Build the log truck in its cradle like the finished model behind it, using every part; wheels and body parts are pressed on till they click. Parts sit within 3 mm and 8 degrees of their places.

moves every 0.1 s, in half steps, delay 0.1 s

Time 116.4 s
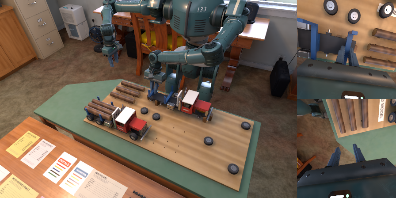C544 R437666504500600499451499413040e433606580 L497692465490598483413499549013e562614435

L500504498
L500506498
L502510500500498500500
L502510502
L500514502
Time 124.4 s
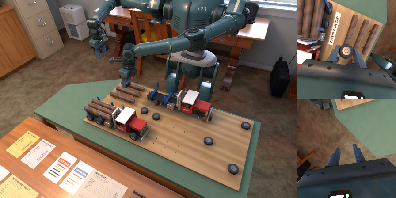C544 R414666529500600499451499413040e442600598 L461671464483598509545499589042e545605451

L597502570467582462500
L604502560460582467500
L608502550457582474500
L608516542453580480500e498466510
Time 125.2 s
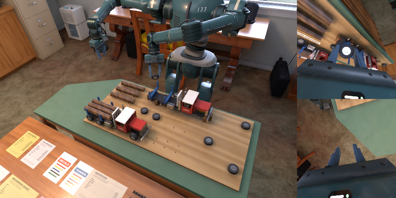C544 R414666529500600499451499413040e442600598 L502681484497587451600500493042e542597455

L524606491458572513500e508602502
L509580486473550510500e515580497
L496544483489522506500e521554486
L489518483e520530482
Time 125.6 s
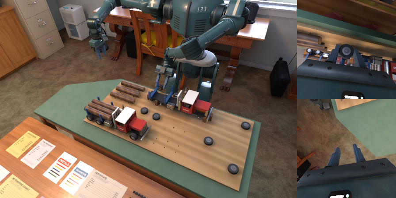C544 R414666529500600499451499413040e442600598 L506699481467572439588500452042e543618455

L492508490e515520487
L497504495e512518490
Le512516490
hold
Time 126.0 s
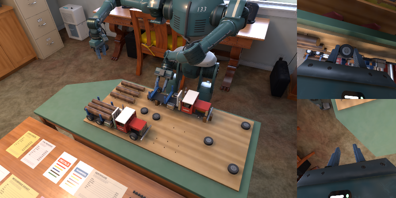C544 R414666529500600499451499413040e442601598 L505701479466572439588500452042e547623453

hold
hold
L498498498
L497496493
L496498491
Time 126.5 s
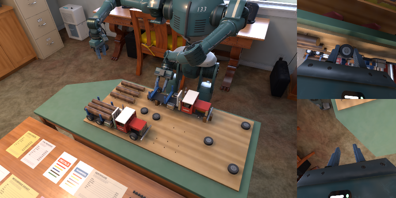C544 R414666529500600499451499413040e442601598 L505701479466572439588500452042e548624452

L496502491
L492502488
L493500486
L494500489
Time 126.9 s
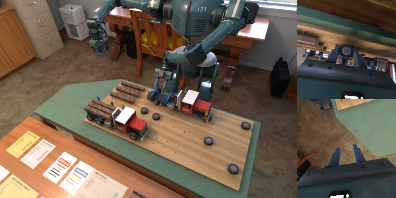C544 R414666529500600499451499413040e442600598 L504701477466572439588500452042e548624451

hold
hold
hold
R503512478500504500476
R506524452500510500500
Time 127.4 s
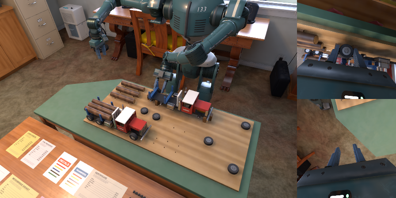C544 R414666529500600499451499413040e442601598 L503701476466572439588500452042e548623451

R509540422500518500500
R511550404500524500500
R513556394500526500500
R513558392500526500500
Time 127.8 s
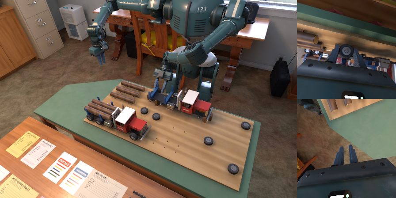C544 R416673515500600499441500419016e435605586 L503701476466572439588500452042e548623451

R514558390500528500500
R513556392500528502500
R513554392498526502500e491534392
R513556392498526502500
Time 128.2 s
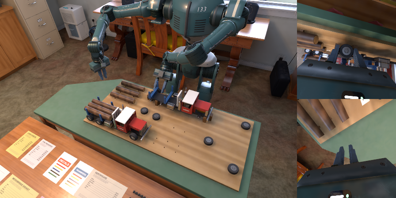C544 R418685492500600500426500432016e430614564 L503701476466572439588500452042e548623451

R511556394500526502500
R510556406500522500500
R507550440498514500500
R503544478
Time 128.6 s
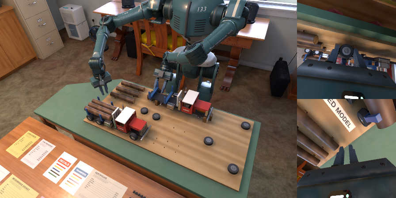C544 R421697470500600500415500447016e432621542 L503701476466572439588500452042e548623451

R498540502
R500538502
R500534502
R500526500
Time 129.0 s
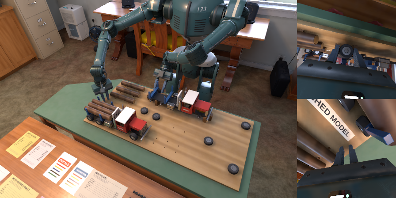C544 R422706467500600499414500449016e434626537 L503701476466572439588500452042e548623451

R500526502
hold
hold
L486502479
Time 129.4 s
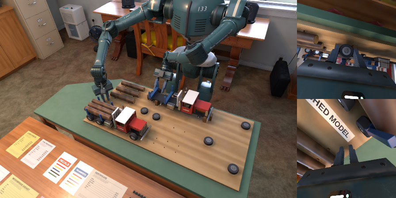C544 R421706467500600499414499449016e434626537 L503701476466572439588500452042e548623451

L478500462
L481500467
L483500468
hold
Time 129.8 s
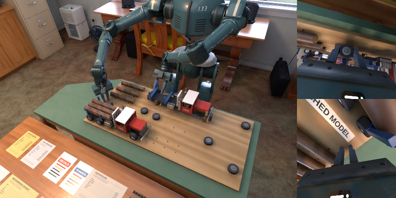C544 R421706467500600499414499449016e434626537 L503701475467573441587500452042e549622449

hold
L493500486
L502500502
L503500507
hold
